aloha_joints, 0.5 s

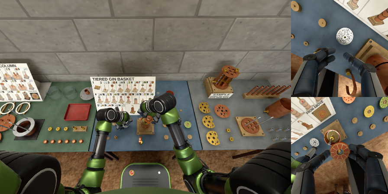R joints -27 -4 127 23 -90 148, 393 -18 215, 0 -2 -100, -41 -91 2, 45, tips 0 -31 145, 12 31 147, -12 30 147. L joints -5 -14 114 33 -79 120, 398 136 84, 0 2 -100, 43 -90 -2, 19, tips 0 18 146, 12 -18 147, -12 -18 147. Torso joints 741. Base. Head 0 58. Camera 101 0 912, 53 0 -85, 0 -100 0
[-0.090, -0.249, 1.983, 0.578, -1.374, 2.098, 0.15, 0.000, 0.018, 0.146, 0.012, -0.018, 0.147, -0.012, -0.018, 0.147, -0.466, -0.076, 2.220, 0.401, -1.578, 2.583, 0.35, 0.000, -0.031, 0.145, 0.012, 0.031, 0.147, -0.012, 0.030, 0.147, 0.741, 0.000, 0.000, 0.000, -0.001, 1.013]

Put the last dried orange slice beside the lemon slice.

[-0.089, -0.247, 1.981, 0.578, -1.375, 2.098, 0.15, 0.000, 0.019, 0.146, 0.012, -0.018, 0.147, -0.012, -0.018, 0.147, -0.471, 0.003, 2.124, 0.408, -1.580, 2.595, 0.24, 0.000, -0.025, 0.144, 0.012, 0.024, 0.146, -0.012, 0.025, 0.146, 0.741, 0.000, 0.000, 0.000, -0.001, 1.013]
